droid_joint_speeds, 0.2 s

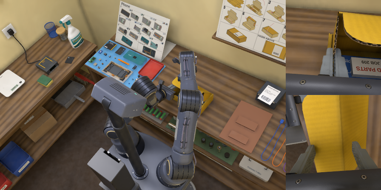R joints -39 44 -10 69 -10 78 -51, 493 28 184, -1 0 -100, 100 -9 -1, 67. L joints -59 51 -53 136 3 -51 21, 499 125 97, 91 -7 -40, -7 -100 1, 2. Torso joints 447. Base. Camera -317 -519 1511, 38 44 -81, 60 -79 -15

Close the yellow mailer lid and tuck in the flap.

[0.05, 0.08, 0.00, 0.09, -0.01, -0.17, 0.00, 0.40, 0.00, 0.00, 0.00, 0.00, 0.00, 0.00, 0.00, 1.00, 0.000, 0.000, 0.000, 0.00]
